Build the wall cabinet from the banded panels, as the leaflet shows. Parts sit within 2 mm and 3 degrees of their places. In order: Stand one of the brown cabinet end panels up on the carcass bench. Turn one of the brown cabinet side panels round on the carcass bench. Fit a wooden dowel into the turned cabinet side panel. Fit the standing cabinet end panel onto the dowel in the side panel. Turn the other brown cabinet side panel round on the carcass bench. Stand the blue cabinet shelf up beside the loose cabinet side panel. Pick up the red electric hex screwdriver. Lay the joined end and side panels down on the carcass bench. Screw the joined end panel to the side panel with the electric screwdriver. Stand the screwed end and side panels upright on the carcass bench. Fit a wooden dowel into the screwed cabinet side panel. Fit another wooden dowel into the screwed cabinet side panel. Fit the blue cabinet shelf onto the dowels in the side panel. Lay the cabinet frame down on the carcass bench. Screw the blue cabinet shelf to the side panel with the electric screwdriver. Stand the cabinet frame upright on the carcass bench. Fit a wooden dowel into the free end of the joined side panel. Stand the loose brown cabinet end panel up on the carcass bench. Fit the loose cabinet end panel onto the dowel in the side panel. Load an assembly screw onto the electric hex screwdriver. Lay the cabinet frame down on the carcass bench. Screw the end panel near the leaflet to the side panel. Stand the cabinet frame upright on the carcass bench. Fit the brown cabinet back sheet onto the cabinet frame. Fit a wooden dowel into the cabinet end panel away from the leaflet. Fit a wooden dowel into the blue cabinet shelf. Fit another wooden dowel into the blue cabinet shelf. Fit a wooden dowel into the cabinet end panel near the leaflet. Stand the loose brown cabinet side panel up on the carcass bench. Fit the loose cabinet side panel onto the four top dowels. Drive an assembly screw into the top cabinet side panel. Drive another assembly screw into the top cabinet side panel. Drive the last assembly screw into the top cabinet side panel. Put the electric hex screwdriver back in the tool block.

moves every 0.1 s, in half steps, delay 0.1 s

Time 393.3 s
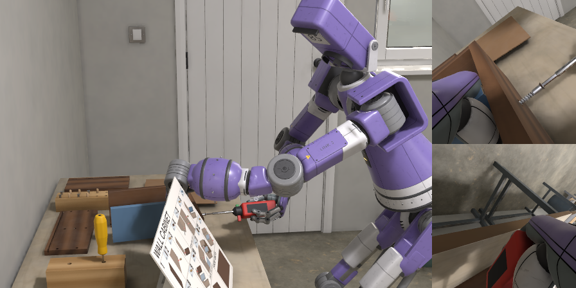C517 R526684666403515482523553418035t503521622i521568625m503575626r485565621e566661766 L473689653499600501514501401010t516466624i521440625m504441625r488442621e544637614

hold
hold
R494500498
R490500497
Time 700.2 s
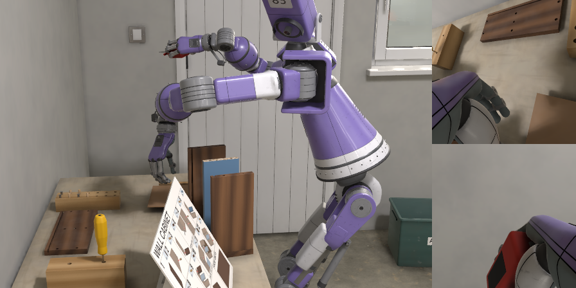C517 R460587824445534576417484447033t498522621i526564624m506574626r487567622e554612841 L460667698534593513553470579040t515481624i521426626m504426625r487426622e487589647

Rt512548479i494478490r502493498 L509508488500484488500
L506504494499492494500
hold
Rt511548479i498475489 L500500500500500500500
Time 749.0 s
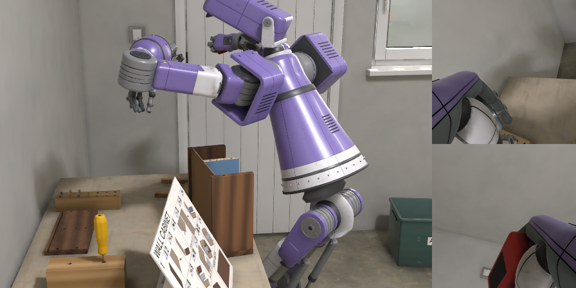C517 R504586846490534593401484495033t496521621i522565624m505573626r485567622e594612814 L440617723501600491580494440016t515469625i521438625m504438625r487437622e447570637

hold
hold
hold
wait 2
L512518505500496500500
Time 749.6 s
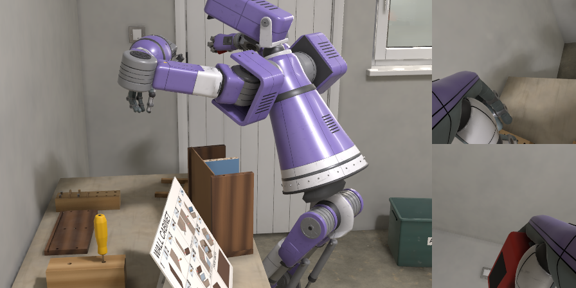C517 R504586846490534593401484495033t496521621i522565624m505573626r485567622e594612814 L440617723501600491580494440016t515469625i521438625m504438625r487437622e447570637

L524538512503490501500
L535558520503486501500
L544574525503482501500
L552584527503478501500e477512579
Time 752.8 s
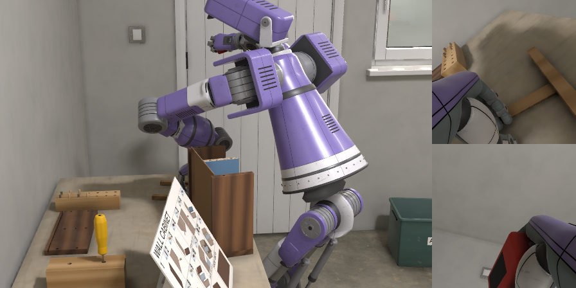C517 R504586846490534593401483495033t496521621i522565624m504574626r485567622e594612814 L476696736500600500600500499016t515469625i521438625m504438625r487437622e450615694

L494498474500494500500
L498492483
L502482495500498500500
L504464503e494482505
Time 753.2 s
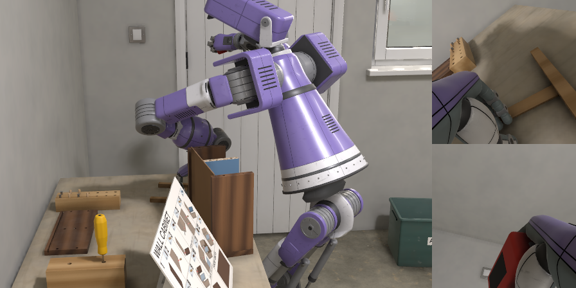C517 R504586846490534593401484495033t496521621i522565624m504574626r485567622e594612814 L475694731500600500600500502016t515469625i521438625m504438625r487437622e448615689

L504452503e492474506
L504452503e492474502
L500462500e493480499
L500480500
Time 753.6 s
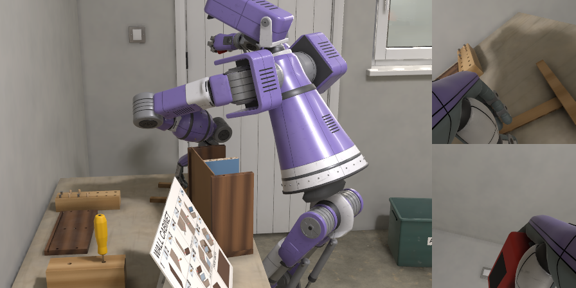C517 R504586846490534593401483495033t496521621i522565624m504574626r485567622e594612814 L476685732500600500600500502016t515469625i521438625m504438625r487437622e447610690

hold
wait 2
Li500499500
Lt499505501i500493502m500497501r500501500
Lt499517502i501479503m500486502r501511492
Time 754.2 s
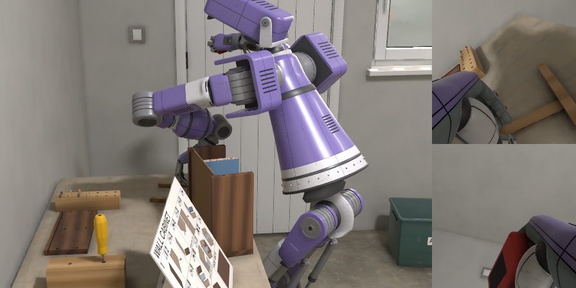C517 R504586846490534593401484495033t496521621i522565624m504574626r485567622e594612814 L476683732500600500600500502016t515469625i521437625m504438625r487437622e446609690

Lt499532501i502466501m501471502r502523474
Lt500536498i502466497m502464500r503520459
Lt501526496i502478496m502471498r501509457
Lr501500473
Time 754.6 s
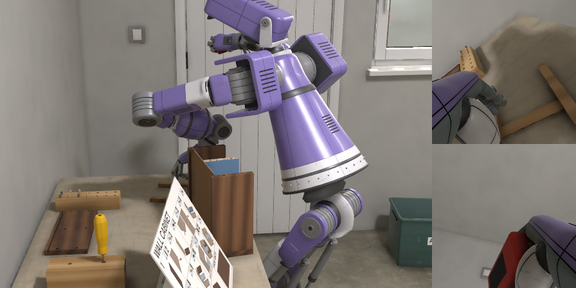C517 R504586846490534593401484495033t496521621i522565624m504574626r485567622e593612814 L476683732500600500600500502087t515503625i523399626m505404628r490461586e446609690

Lm501494498
Lr500499496
L497498499t500494501i500503500m500502499
L481494498t500489501i500508500m500508500r500500499
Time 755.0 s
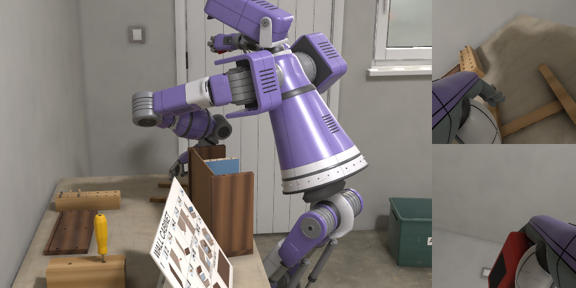C517 R504586846490534593401484495033t496521621i522565624m504574626r485567622e593612814 L476683732500600500600500502096t515511623i524396625m506394625r490460566e446609690

L461486495t500487501i500510500m500513500
L436478492501498502500t500488500i500508499m500513500
L419474490t500489500i500509499m500512500e479452446
L410470490499498503500t500488500i500512500m500512500
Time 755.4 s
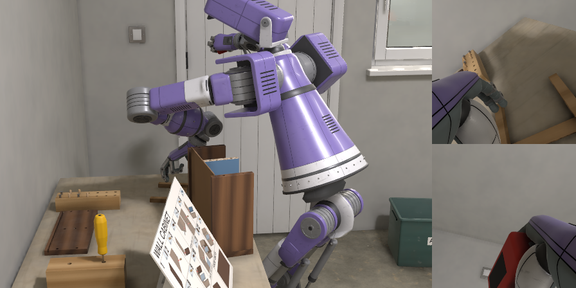C517 R504586846490534593401483495033t496521621i522565624m504574626r485567622e594612814 L465680730500600500600500503072t515496625i524408625m506409625r490460566e443605684

L405468490t500487500i500512500m500512500
L406470487501498502500t500489500i500512500m500512500
L404472484501498502500t500491500i500512500m500512500e493462438
L406476478499498503500t500491500i500512500m500512500e498466447
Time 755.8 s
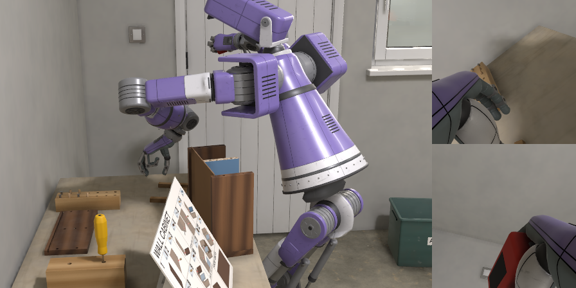C517 R504586846490534593401483495033t496521621i522565624m504574626r485567622e594612814 L444673728498600500600502504042t515481625i524424625m506424625r490460566e440595670

L403480473t500490500i500512500m500512500e501472445
L408486469501498502500t500491500i500505500m500505500
L408490464501496502500t500496500i500505500m500504500
L408492461t500497499
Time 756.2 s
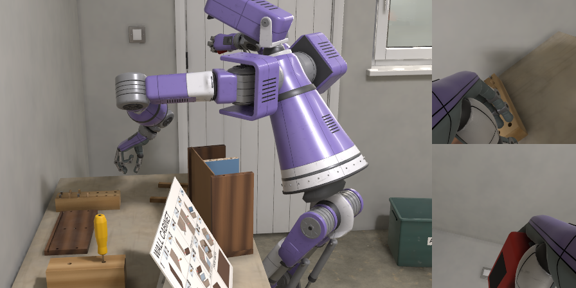C517 R504586846490534593401483495033t496521621i522565624m504574626r485567622e594612814 L423669722497600500600503506020t515470625i524436625m506436625r490460566e440589657

L409494459501498502500t501486495i499509498m500508497r500500498
L409496459501496502500t500496499i500502499m500502499r500501500e507492470
L414500459t501490497i499505498m500504498r500500498e505492479
L424514465t499507502i501496501m500497502r500500501
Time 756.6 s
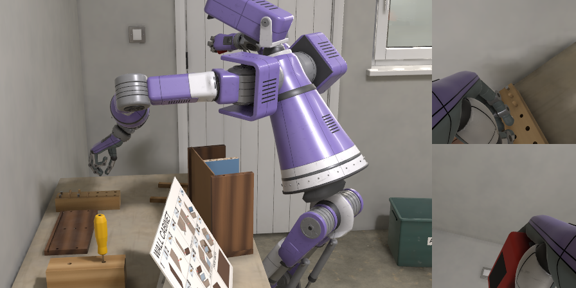C517 R504586846490534593401483495033t496521621i522565624m504574626r485567622e594612814 L403668713497600500600503508006t516462622i523442624m506441624r490460565e442587648

L439532468500498500500
L467538483
L491534496
L500522500
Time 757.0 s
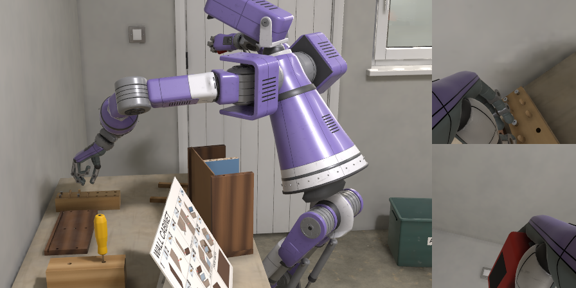C517 R504586846490534593401484495033t496521621i522565624m504574626r485567622e594612814 L392675708497600500600503509014t515468624i524439625m506438625r490460566e442590648

hold
hold
hold
L500512500
L498522501499498503500
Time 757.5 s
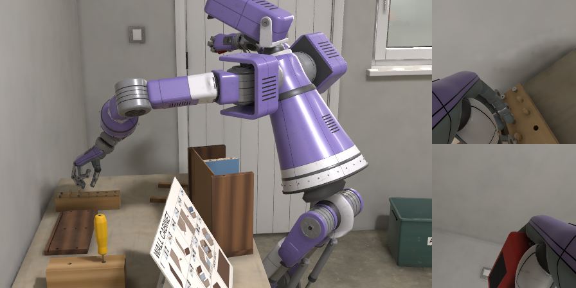C517 R504586846490534593401483495033t496521621i522565624m504574626r485567622e594612814 L392676708497600500600503509015t515468624i524438625m506438625r490460566e442591648

L498526501
L500522500
L500520500
L500518500e498502510
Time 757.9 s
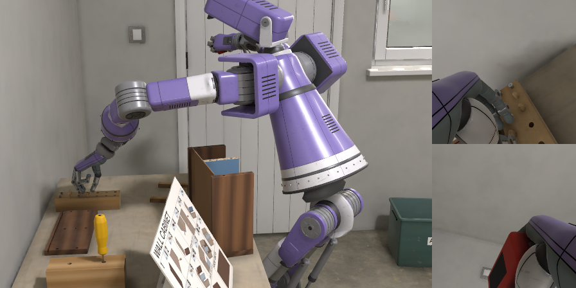C517 R504586846490534593401484495033t496521621i522565624m504574626r485567622e594612814 L392681708496600499599504510015t515468624i524438625m506438625r490460566e441594651

hold
L500502500
hold
hold
Lt500498500i500502500m500503500
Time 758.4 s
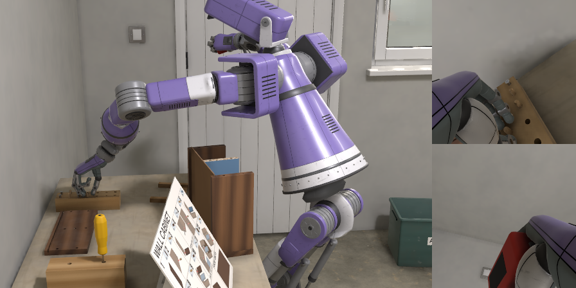C517 R504586846490534593401483495033t496521621i522565624m504574626r485567622e594612814 L392684708496600499599504510015t515468624i524438625m506438625r490460566e441594652

Lt500496500i500504500m500505500
Li500505500m500505500
Lt500496500i500505500m500506500
Lt500497500i500505500m500505500
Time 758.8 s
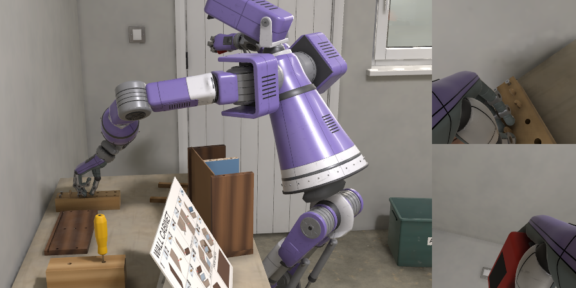C517 R504586846490534593401483495033t496521621i522565624m504574626r485567622e594612814 L392684708496600499599504510007t515465624i524443625m506443626r490460566e441594652

Lt500497500i500505500m500505499
Lt500497501i499505500m500503500
Lt500501500i499501500m500501500
Lt500497499i499502499m500502499r500500499
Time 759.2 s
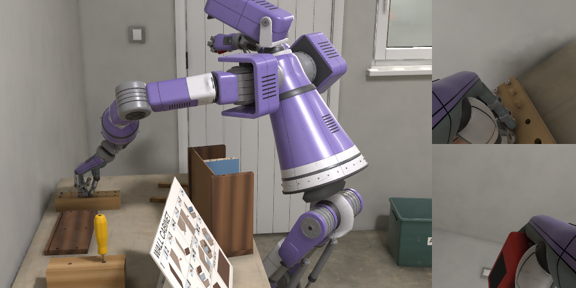C517 R504586846490534593401484495033t496521621i522565624m504574626r485567622e594612814 L392684708496600499599504510000t515463625i524447626m506448626r490460566e441594652

Lr500500497
Lt501495499i500503499m500503499
Lr500500497
Li499503499r500499498
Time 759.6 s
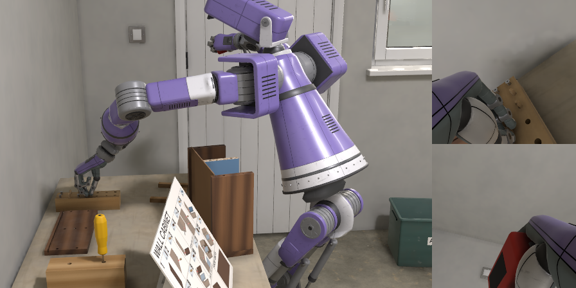C517 R504586846490534593401484495033t496521621i522565624m504574626r485567622e594612814 L392684708496600499599504510000t515462624i524447626m506450625r490460563e441594652

Lt500496499
Lr500499499
hold
hold
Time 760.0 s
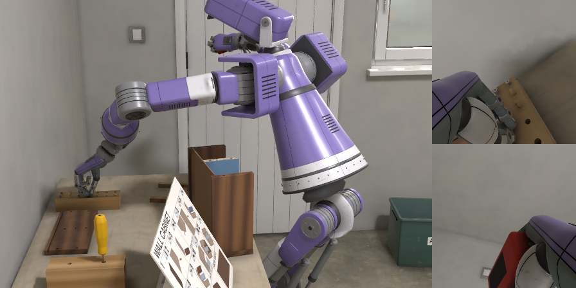C517 R504586846490534593401484495033t496521621i522565624m504574626r485567622e594612814 L392684708496600499599504510000t515462624i524447626m506451625r490459561e441594652

L500492500
L500486500
L500484500
Rt514548480m501482494r503493498 L500484500
L500484500
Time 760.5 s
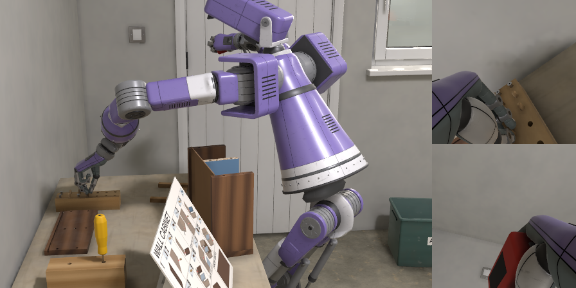C517 R504586846490534593401483495033t496521621i522565624m504574626r485567622e594612814 L392681708496600499599504510000t515462624i524447626m506451625r490459561e441593651

L500486500
L500490500
hold
hold
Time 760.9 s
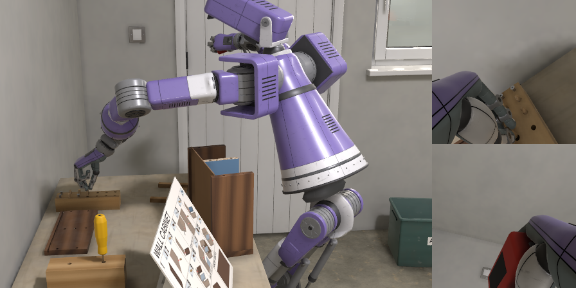C517 R504586846490534593401483495033t496521621i522565624m505574626r485567622e594612814 L392678708496600499599504510000t515462624i524447626m506451625r490459561e441592650

hold
L501480497
L506456495500504500500
L524440481500514500500
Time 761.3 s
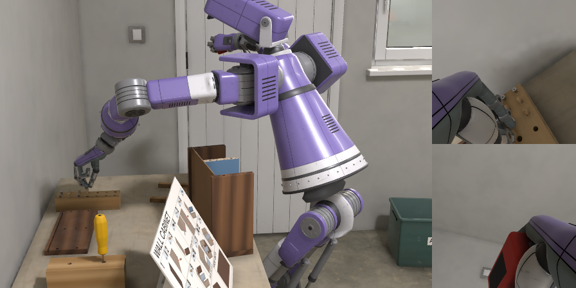C517 R504586846490534593401484495033t496521621i522565624m505574626r485567622e594612814 L392675708496600499599504510000t515462624i524447626m506451625r490459561e442591649

L542434467501524497500
L553434459501532497500e539474404
L560438456501536497500
L562442455501536497500
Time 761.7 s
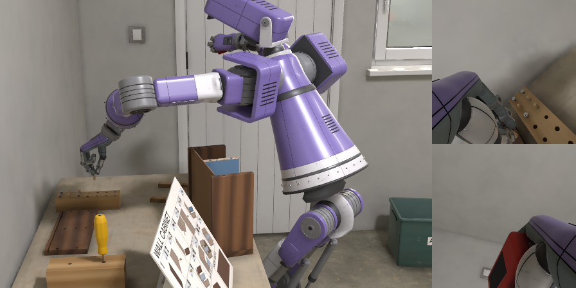C517 R504587846490534593401484495033t496521621i522565624m505574626r485567622e594612814 L402661700496600501599504490000t515462624i524447626m506451625r490459561e447586633

L560442454499536498500
L561442453499536498500
L561440453501536497500
L558442455501536497500
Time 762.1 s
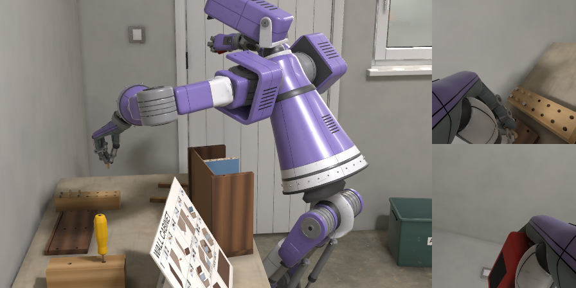C517 R504586846490534593401483495033t496521621i522565624m505574626r485567622e594612814 L415648690497600501593503464000t515462624i524447626m506451625r490459561e462588612

L555448458501534497500
L542460467501526497500
L528474479501516497500
L512488489499508498500e518514491
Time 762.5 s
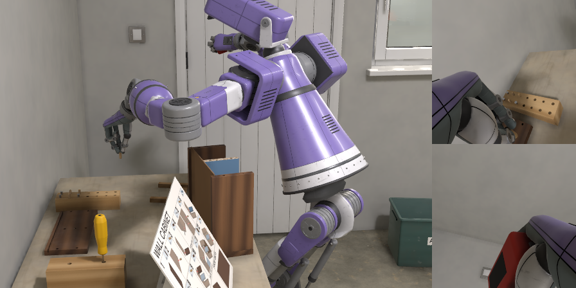C517 R504586846490534593401483495033t496521621i522565624m505574626r485567622e594612814 L426638683499600503583503444000t515462624i524447626m506451625r490459561e478594600

L503496496
hold
hold
hold
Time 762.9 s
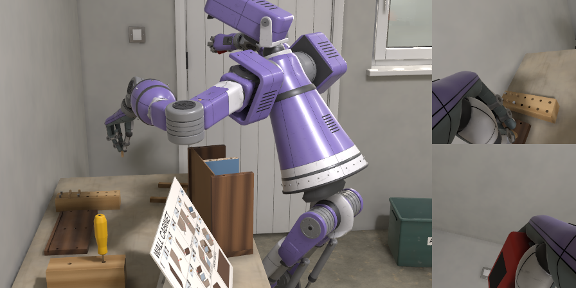C517 R504586846490534593401484495033t496521621i522565624m505574626r485567622e594612814 L427637682499600502582502442000t515462624i524447626m506451625r490459561e480596599

B500497500
B499491500
B499485500
B499480500
B498475499
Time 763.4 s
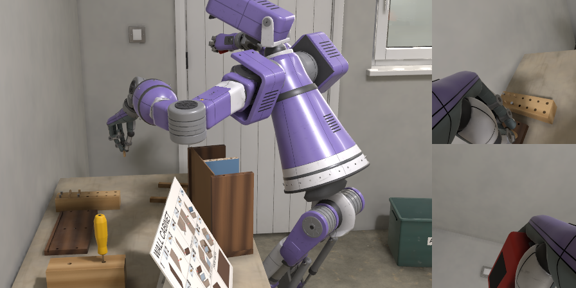C517 R506586848490534593401484495033t496521621i522565624m505574626r485567622e596612817 L429637684499600502582502442000t515462624i524447626m506451625r490459561e483596601

B498471499
B498468499
B498466500
B498466500
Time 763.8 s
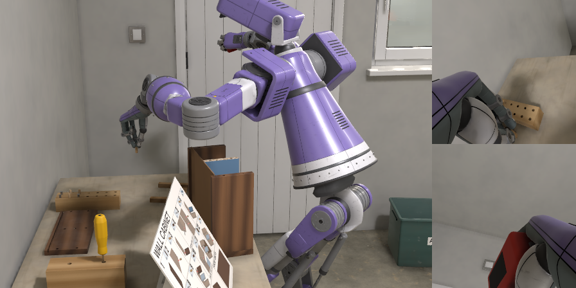C517 R515586857490534593401484496033t496521621i522565624m505574626r485567622e605612826 L438637694499600502582502442000t515462624i524447626m506451625r490459561e491595611

B498466499
B498467499
B498470499
B498473500
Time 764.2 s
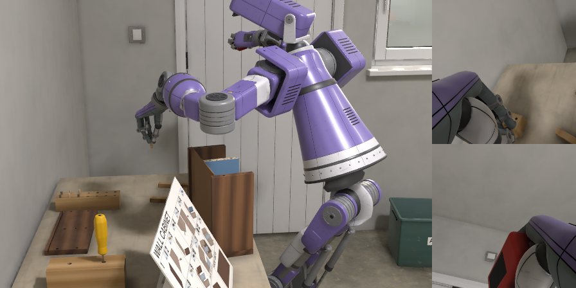C517 R526586869490534593401483496033t496521621i522565624m505574626r485567622e615612836 L448637705499600502581502442000t515462624i524447626m506451625r490459561e501595622

B498477500
B499482500
B499488499
hold
